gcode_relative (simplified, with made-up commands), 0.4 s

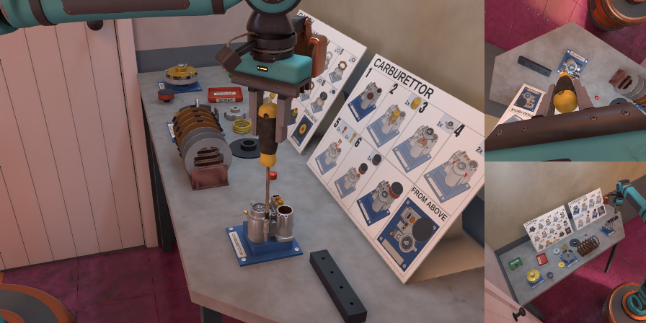R 707 -195 257, 0 0 -100, -70 72 0, 33. Camera 527 -830 581, 18 85 -50, 98 -21 0

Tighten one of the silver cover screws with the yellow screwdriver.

G91 G1 X3.0 Y-2.3 Z0.8 A-0.3 B0.1 C-46.8 S23.5
